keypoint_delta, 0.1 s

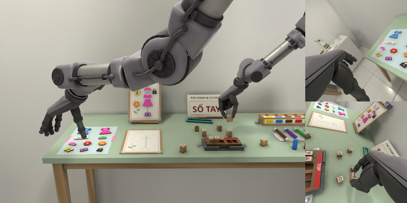R 334 392 1028, 11 97 -23, -75 23 62, 6, tips 14 31 124, 22 60 125, 5 44 63, -12 42 56, -28 40 51. L -277 327 729, 0 100 0, 93 0 -37, 96, tips 15 12 123, 26 -105 124, 5 -106 125, -16 -106 122, -40 -102 103. Base. Camera 477, -1 30 95, 100 2 0

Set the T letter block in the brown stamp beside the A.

R485500479508502513511498497t504518494i499482493m500500500r500500500l500500500 L500500500 B500500500
